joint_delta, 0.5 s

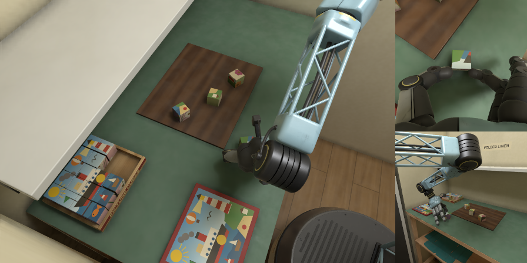R joints 33 88 60 128 -123 96 -119, 568 51 27, 34 -45 -83, -76 -64 4, 32, tips 0 -29 158, 30 110 168, 0 26 160, -30 112 168. Torso joints 624. Camera 482 459 738, 29 -45 -84, -83 -56 1

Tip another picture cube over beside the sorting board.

R506487516508521499504504t500498500i500500500m500502500r500497502
